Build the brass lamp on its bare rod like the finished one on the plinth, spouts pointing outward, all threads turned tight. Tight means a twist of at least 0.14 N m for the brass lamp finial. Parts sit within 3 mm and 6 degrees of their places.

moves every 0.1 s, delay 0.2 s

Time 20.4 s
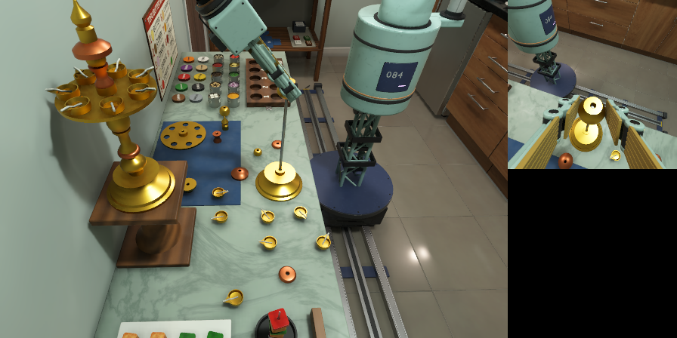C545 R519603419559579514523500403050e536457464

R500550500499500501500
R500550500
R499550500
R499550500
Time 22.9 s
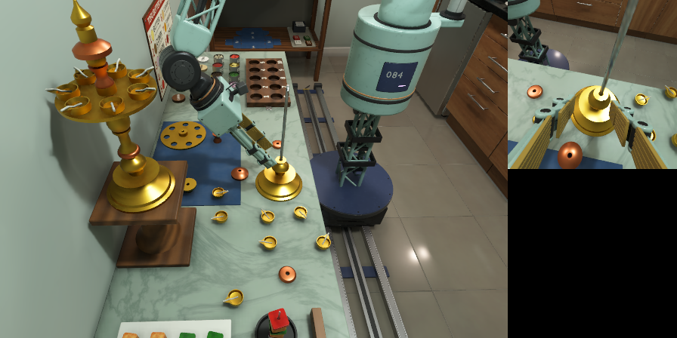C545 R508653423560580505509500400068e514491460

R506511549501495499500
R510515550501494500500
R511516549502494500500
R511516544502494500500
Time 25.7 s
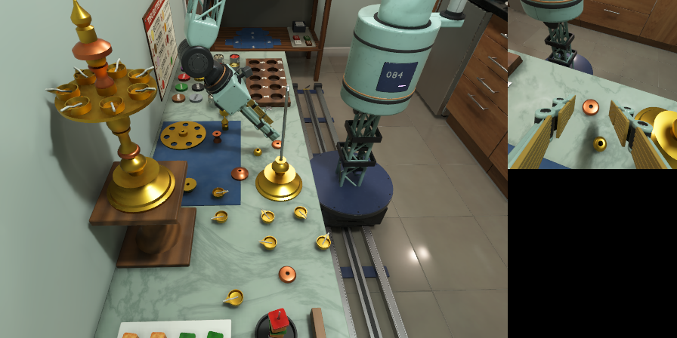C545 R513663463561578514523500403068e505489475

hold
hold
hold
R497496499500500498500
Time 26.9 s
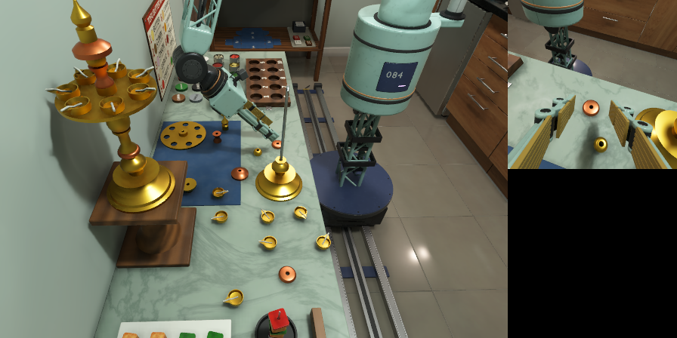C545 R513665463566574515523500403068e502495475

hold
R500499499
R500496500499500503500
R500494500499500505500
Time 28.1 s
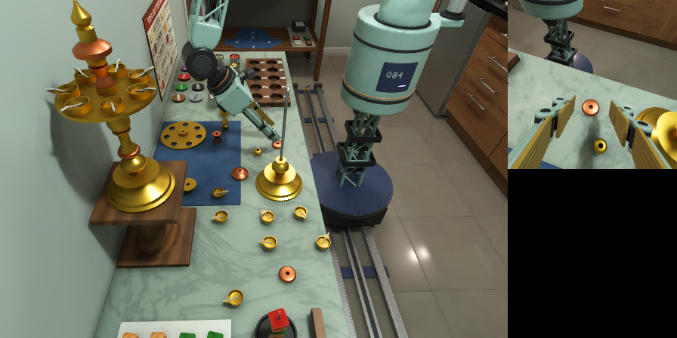C545 R515665463560579514523500403068e505490475

R503506501
R507514502
R511522503
R512525503500500501500
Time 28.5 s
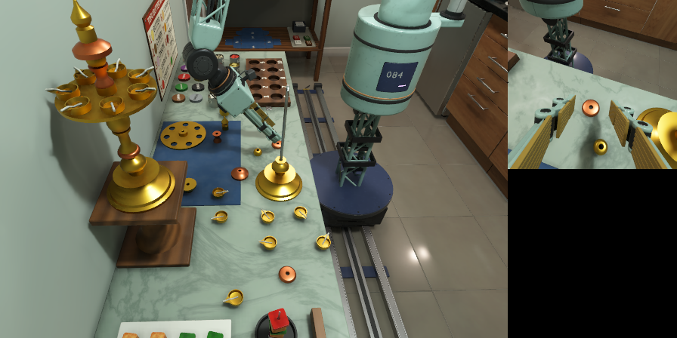C545 R515667464560578514523500403068e504491474

R511522502
R508515501500500501460
R504508501500500501460
R502504501500500500460
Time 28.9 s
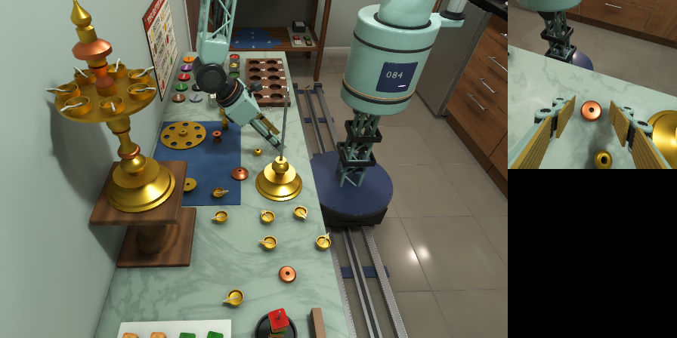C545 R520677465560579514523500403068e502498471

R501501500500500500460
R500500500500500500460
R500500500500500500490
R500500500500500500490
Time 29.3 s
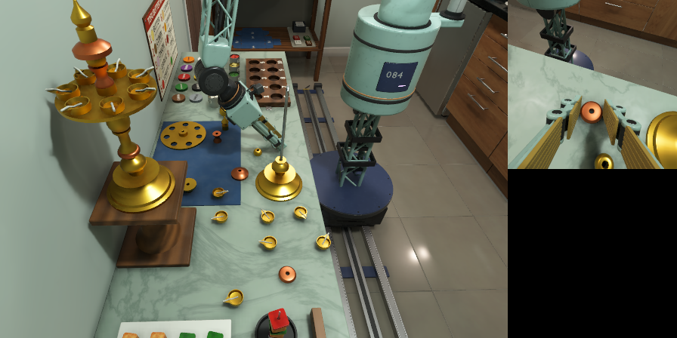C545 R521678465560579514523500403043e502499471

R500500500500500500490
hold
hold
hold
R500492500
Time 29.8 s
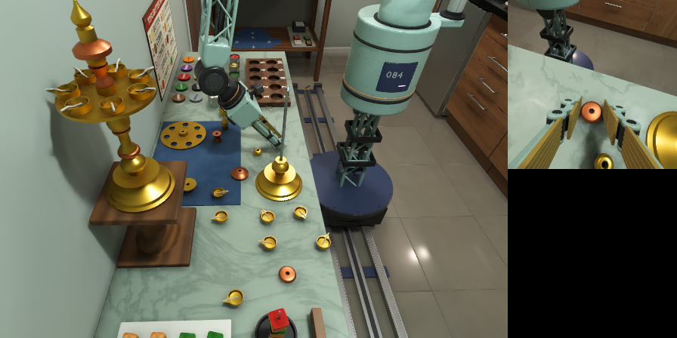C545 R521678465560578514523500403043e502499471

R500482498500501500500
R499468494500505501500
R499457490500509500500
R499450486500512499500
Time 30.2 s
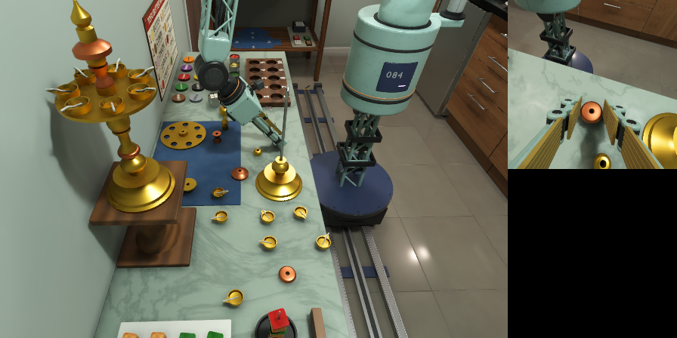C545 R521671464560579512519500402043e505492473

R499449482499515498500
R499448480499516498500
R499447481499516498500
R499447481499516498500
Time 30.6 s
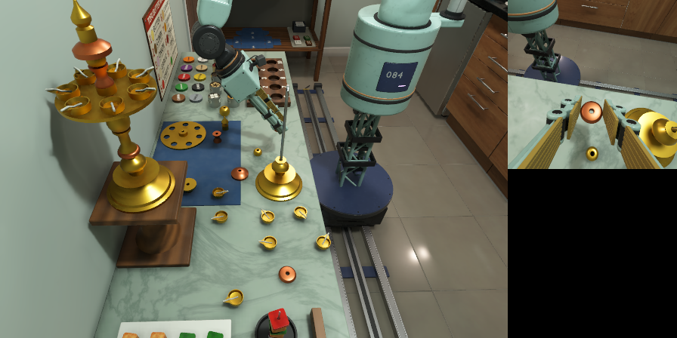C545 R521651458560580502502500400043e510478478

R499448481499517498500
R499448480499517497500
R499447479499517498500
R499448479499517498500
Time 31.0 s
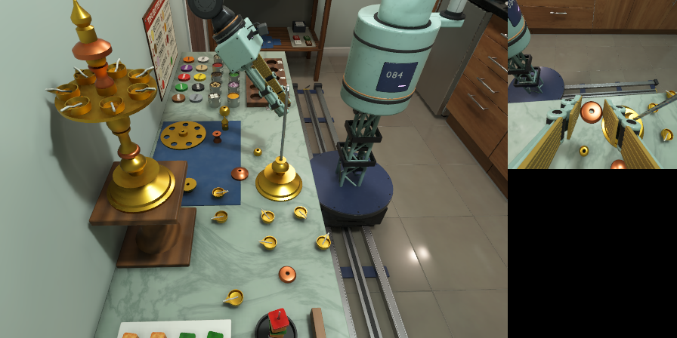C545 R520628449558580487478500403043e520459486

R499448480499517498500
R498448480499517498500
R499449480499516498500
R499457478499515499500
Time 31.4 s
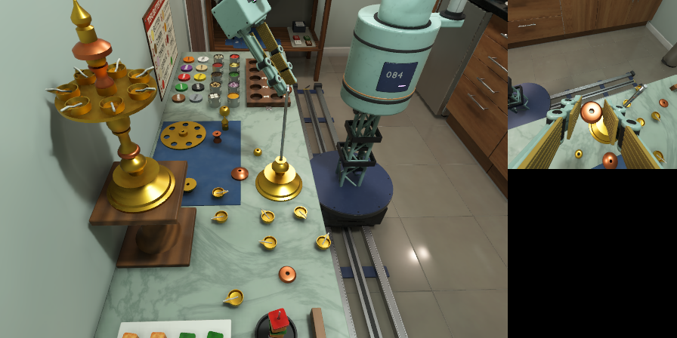C545 R520603439553580471451500413043e536439496

R499467475499514499500
R500479469498513499500
R500489466498512499500
R500498474499509499500
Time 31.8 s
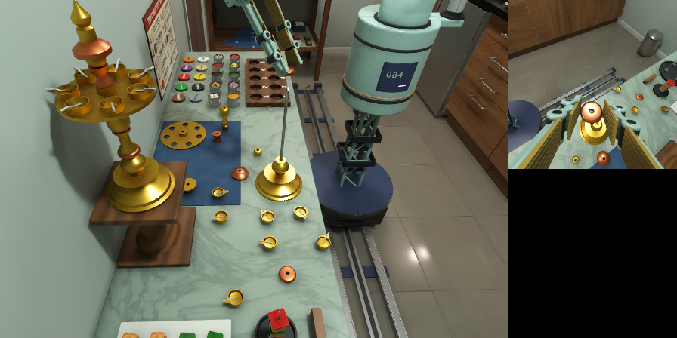C545 R519588428546580460434500425043e547430498

R500504484499505500500
R500504493
hold
hold
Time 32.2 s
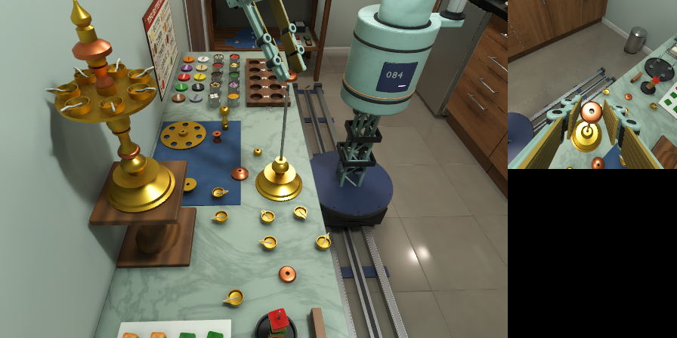C545 R520588420543579456428501431043e549430496

hold
R500500500500500500500
R500502500
R500506499
R500508499
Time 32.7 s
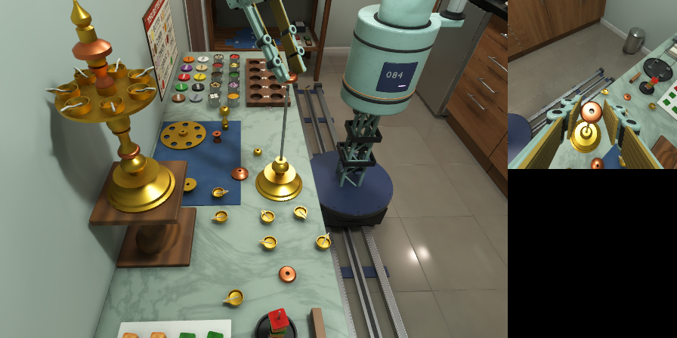C545 R520588420542579455427500431043e548430496

R500508500
R500508501
R500508500
R500512500
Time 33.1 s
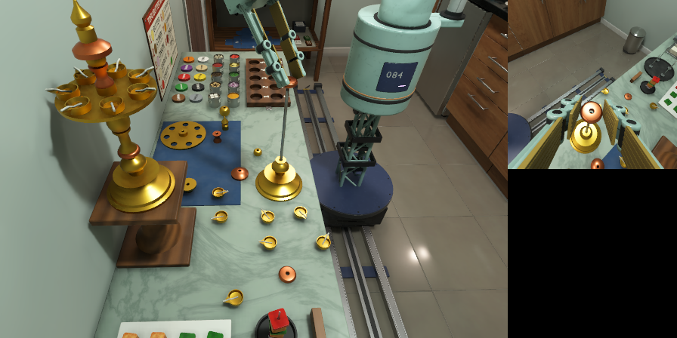C545 R520592420542579455427500431043e546432494

R500520500
R500532500
R500543500
R500549500
